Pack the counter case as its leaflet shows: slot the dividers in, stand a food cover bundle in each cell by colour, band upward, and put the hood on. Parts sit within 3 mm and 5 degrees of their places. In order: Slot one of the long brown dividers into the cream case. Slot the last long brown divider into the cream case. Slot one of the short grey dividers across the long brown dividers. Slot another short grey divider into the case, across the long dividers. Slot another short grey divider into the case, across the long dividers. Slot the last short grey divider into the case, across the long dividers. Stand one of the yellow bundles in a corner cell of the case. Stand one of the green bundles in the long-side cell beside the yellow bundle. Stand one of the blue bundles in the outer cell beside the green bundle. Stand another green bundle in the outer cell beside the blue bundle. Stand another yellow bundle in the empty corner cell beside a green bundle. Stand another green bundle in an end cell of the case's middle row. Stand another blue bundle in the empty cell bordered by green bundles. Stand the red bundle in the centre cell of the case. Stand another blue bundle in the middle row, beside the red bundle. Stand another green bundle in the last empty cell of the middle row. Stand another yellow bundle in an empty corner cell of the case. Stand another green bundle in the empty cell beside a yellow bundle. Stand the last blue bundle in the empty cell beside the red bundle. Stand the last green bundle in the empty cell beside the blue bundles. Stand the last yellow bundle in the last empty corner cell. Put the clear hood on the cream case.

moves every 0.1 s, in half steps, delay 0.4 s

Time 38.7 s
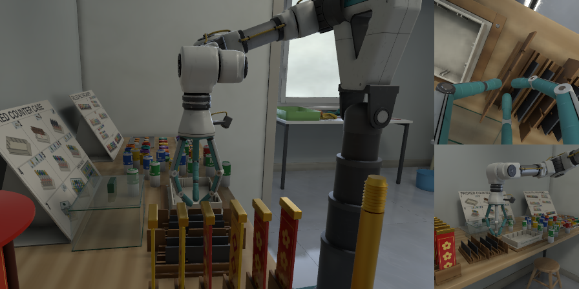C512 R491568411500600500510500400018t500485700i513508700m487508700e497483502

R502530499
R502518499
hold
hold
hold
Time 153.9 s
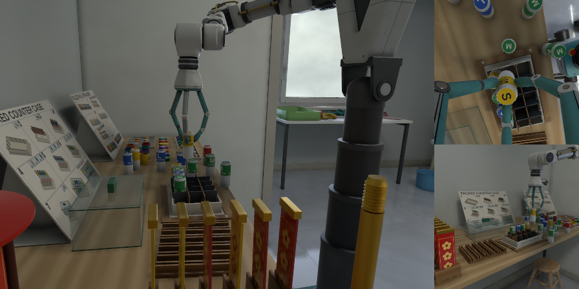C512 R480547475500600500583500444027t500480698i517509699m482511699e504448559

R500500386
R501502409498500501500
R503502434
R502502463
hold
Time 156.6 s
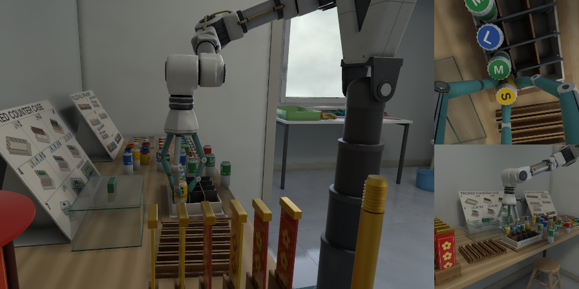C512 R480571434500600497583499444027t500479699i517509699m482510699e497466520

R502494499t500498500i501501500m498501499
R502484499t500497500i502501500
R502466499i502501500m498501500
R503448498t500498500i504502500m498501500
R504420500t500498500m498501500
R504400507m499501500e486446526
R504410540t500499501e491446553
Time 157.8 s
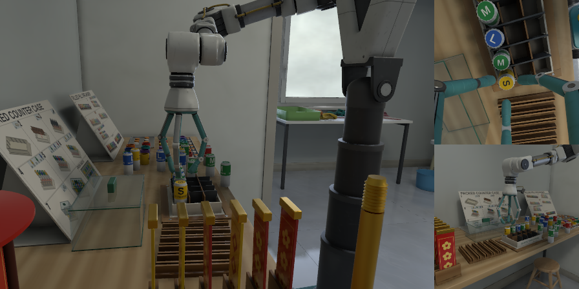C512 R480557435499600497583499444040t500473699i523513699m477513699e495458524

R511498636e545478614
R511498636504500500500
R508498635
R509504629
R508522609
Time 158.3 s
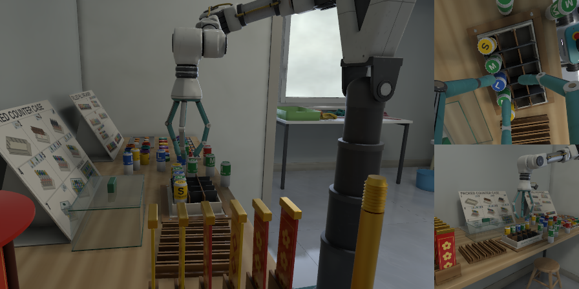C512 R481553460500600498583499444041t500473700i524514699m477513699e500454547

R508542583
R505550549
R502546522
R503530508
hold
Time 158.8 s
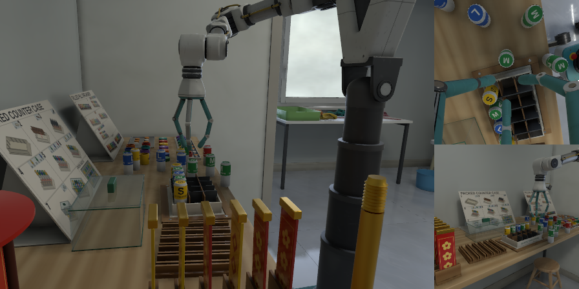C512 R482554486500600499583500444041t500473700i524514699m477513699e511450568

hold
hold
hold
R501512497
R501526497
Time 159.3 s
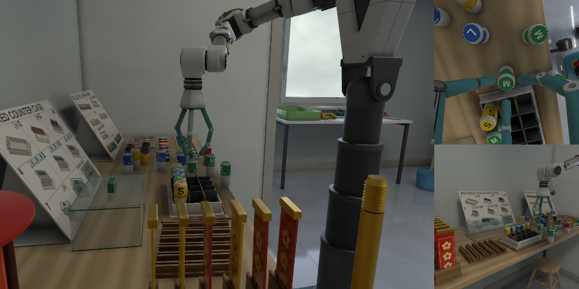C512 R482562493500600500583500444041t500473700i524514699m477513699e514452571

R501542497
R502548499e497520488
R502542499e496514491
R503532501
R502518499
hold
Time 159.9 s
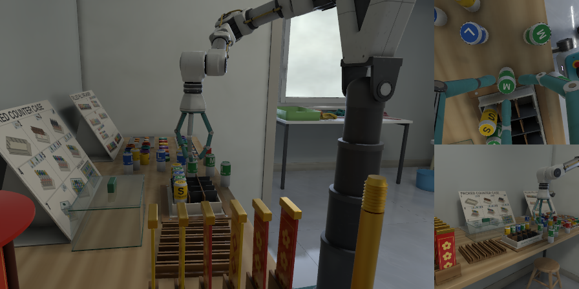C512 R482566493500600500583500444041t500473700i524514699m477513699e513454570

hold
hold
hold
Rt500506500i497498501m503498501
hold
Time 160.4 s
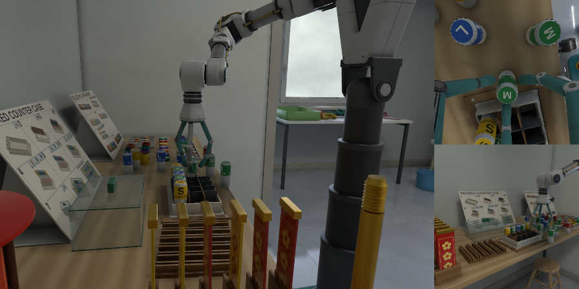C512 R482572493500600500583500444041t500473700i524514699m477513699e513457568

Rt500506499i496498500m504498500
Rt500503500i495497500m505498500
R502494499t500504499i495497498m505497498
R503484498t500509497i488493496m512494496
R502464496t500515495i482490493m518490493
R502442492
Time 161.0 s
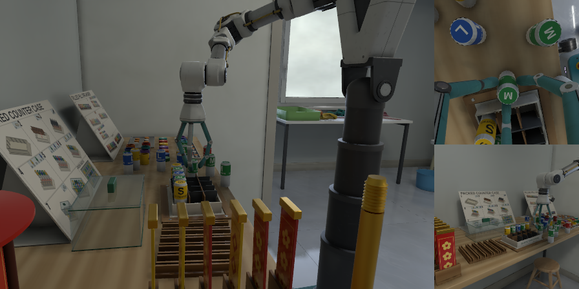C512 R482572493500600500583500444031t500480699i520512700m480511700e513457568

R500418467i481490493m518490493
R502404440i481489493m519489493
R499402417
R502414411m519490493
R501434423
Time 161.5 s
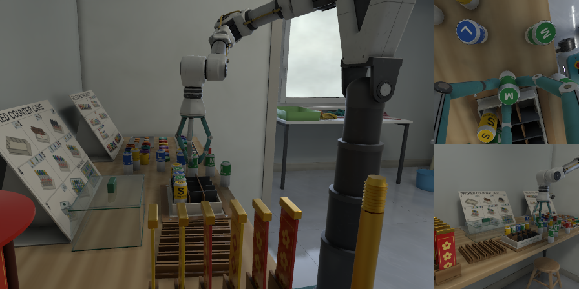C512 R482567493500600499583500444027t500483698i519511699m482510699e513455569

R503452441
R503472467
R504484483
hold
hold
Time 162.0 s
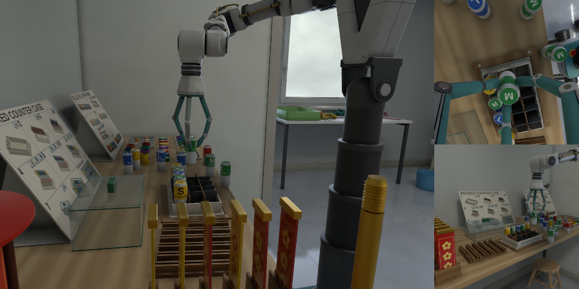C512 R482550478500600500583500444026t500483698i518511699m482510699e507450563

hold
R500520500499500498500t500512496i481491493m518491493e500500500
R497542502i482491494m517491494e500514493
R497568502501500497500e500526488
R500582500t500510497i484491494m516492494
R502586499
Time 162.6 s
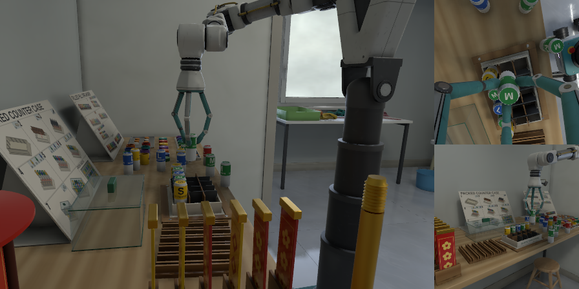C512 R482548475500600500583500444026t500483698i519511699m482510699e505449560

R503582498i484492495m516492495
R502570499
R503556501498500501500
R503534498
hold
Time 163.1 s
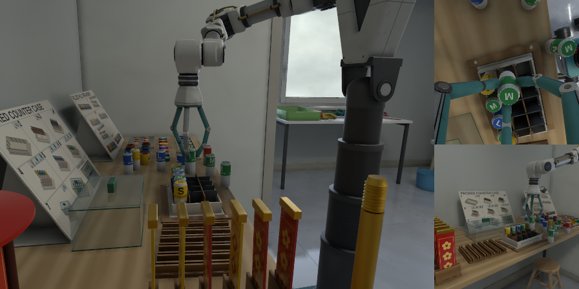C512 R481560475502600500583499444027t500483698i518511699m482510699e505454557

hold
hold
R502500499t500507498i488494496m512494496
R502502499t500502499i496498499m504498499
Rt500499500i501500500m499500500
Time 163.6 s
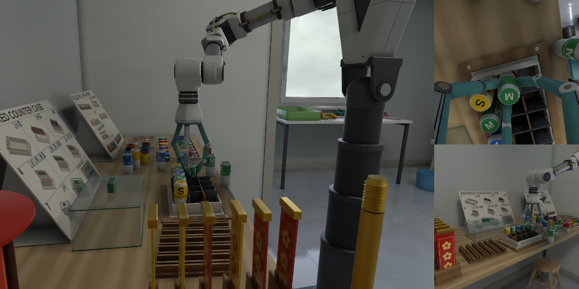C512 R481571475502600499583498444027t500483698i518511699m482510699e505460555

R502500499t500499500i501501500m499501500
R502494499t500498500i501501500m498501500
R502484499t500498500i502501500m498501500
R503466498t500495500i503502500m497502500
R503444498t500494501
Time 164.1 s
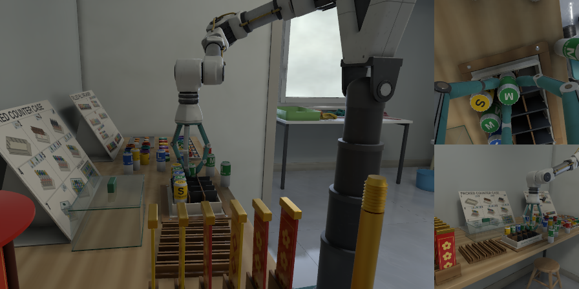C512 R481571475501600499583498444029t500481698i520512699m481511699e506460555

R503414501t500495501i501501500m498501500
R498394511e501442531
R488410548t500499500
R478442588t500499500
R471474621503500501500i500499500
